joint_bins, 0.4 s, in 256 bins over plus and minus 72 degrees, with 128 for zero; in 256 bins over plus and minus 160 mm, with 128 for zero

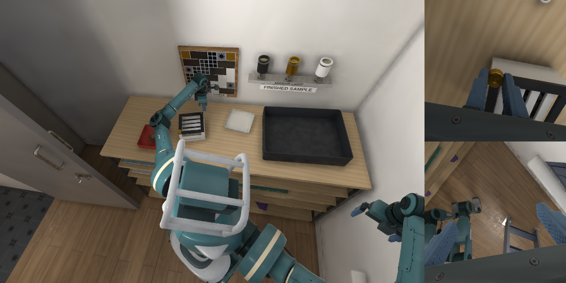R joints -2 115 17 99 118 -99 16, 362 -441 283, 0 0 -100, 0 -100 0, 110. L joints 70 62 -50 76 -106 108 141, 492 475 130, 0 1 -100, -73 -69 -1, 20. Torso joints 381. Base. Camera -67 -175 1055, 37 41 -84, 66 -75 -7

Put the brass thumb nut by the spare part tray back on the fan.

128 128 128 128 128 128 128 255 125 131 131 131 129 129 162 1 128 128 128 128
